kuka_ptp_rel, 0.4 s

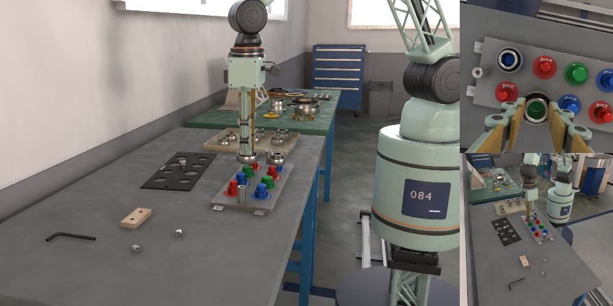R joints 58 25 126 -2 29 28, 337 -498 905, -2 0 -100, 100 9 -2, 39. Torso joints 37. Base. Camera 1432 -188 1218, -91 -30 -29, -31 95 -1

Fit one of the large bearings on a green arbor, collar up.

PTP_REL {A1 -0.13, A2 0.20, A3 0.00, A4 -0.01, A5 -0.20, A6 0.13}
GRIP(0.5)
